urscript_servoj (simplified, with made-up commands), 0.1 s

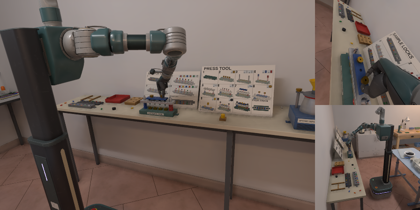R joints 84 66 -108 95 -75 34 149, 541 -252 130, 0 -1 -100, 66 75 -1, 15, tips 16 24 124, 15 64 125, 7 45 62, -10 42 56, -22 42 51. Torso joints 773. Base. Camera -548 -750 457, 85 42 -31, 42 -91 -8
servoj([1.4743, 1.1443, -1.8804, 1.6529, -1.3170, 0.5925, 2.5989])
rq_move(215)
set_thumb([0.016, 0.024, 0.124])
set_index([0.015, 0.064, 0.125])
set_middle([0.007, 0.045, 0.062])
set_ring([-0.010, 0.042, 0.056])
set_little([-0.022, 0.042, 0.051])
set_torso([0.773])
set_base([0.000, 0.000, 0.0000])

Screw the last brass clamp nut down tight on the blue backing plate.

servoj([1.4055, 1.1059, -1.7810, 1.5395, -1.0932, 0.7564, 2.1751])
rq_move(201)
set_thumb([0.016, 0.021, 0.124])
set_index([0.015, 0.070, 0.125])
set_middle([0.007, 0.044, 0.067])
set_ring([-0.010, 0.042, 0.059])
set_little([-0.021, 0.040, 0.053])
set_base([0.000, 0.000, 0.0002])
